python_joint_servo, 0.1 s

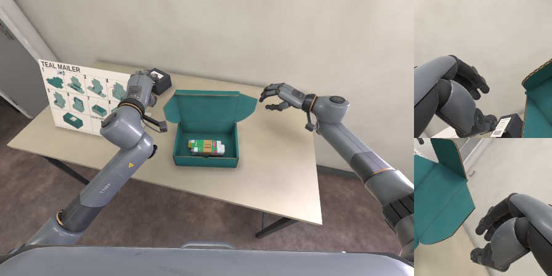R joints 22 47 -28 68 -39 47 81, 644 -222 988, 39 53 -75, 43 62 66, 22, tips 16 27 124, 25 66 125, 6 66 124, -14 66 121. L joints 0 33 -26 124 -29 -44 57, 583 184 1094, 70 -1 -71, -71 2 -70, 36, tips 17 -20 123, 26 -73 125, 6 -73 124, -15 -73 121. Torso joints 746. Base. Head 1 55. Camera 122 1 1489, 57 1 -82, 2 -100 0
right.servo_j([0.376, 0.823, -0.482, 1.179, -0.681, 0.812, 1.409])
right.gripper.move(0.022)
right.move_thumb(0.016, 0.027, 0.124)
right.move_index(0.025, 0.066, 0.125)
right.move_middle(0.006, 0.066, 0.124)
right.move_ring(-0.014, 0.066, 0.121)
left.servo_j([-0.007, 0.583, -0.446, 2.170, -0.511, -0.776, 1.001])
left.gripper.move(0.036)
left.move_thumb(0.017, -0.020, 0.123)
left.move_index(0.026, -0.073, 0.125)
left.move_middle(0.006, -0.073, 0.124)
left.move_ring(-0.015, -0.073, 0.121)
torso.move(0.746)
base.move(0.000, 0.000, 0.000)
head.move(0.019, 0.964)

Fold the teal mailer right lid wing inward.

right.servo_j([0.495, 0.772, -0.538, 0.954, -0.657, 0.968, 1.336])
right.gripper.move(0.023)
right.move_index(0.025, 0.066, 0.124)
right.move_ring(-0.014, 0.067, 0.121)
left.servo_j([0.028, 0.455, -0.524, 2.165, -0.721, -0.949, 1.045])
left.move_thumb(0.017, -0.021, 0.123)
